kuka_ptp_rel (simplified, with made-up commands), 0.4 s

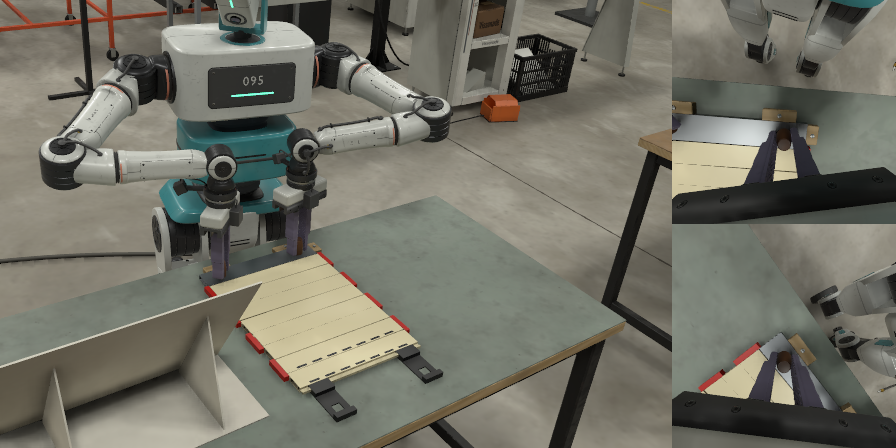R joints 74 41 -89 124 -106 89 28, 346 -132 29, 1 1 -100, -82 57 -1, 24. L joints 84 26 -100 124 78 -83 -56, 307 64 28, 0 0 -100, -41 91 0, 24. Torso joints 391. Base. Camera 1732 -557 1006, -77 39 -50, 41 91 8

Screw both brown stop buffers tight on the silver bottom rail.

R: GRIP(7.3)
L: PTP_REL {A1 0.19, A2 -0.14, A3 -0.23, A4 0.17, A5 0.37, A6 0.06, A7 -5.87}
L: GRIP(7.4)
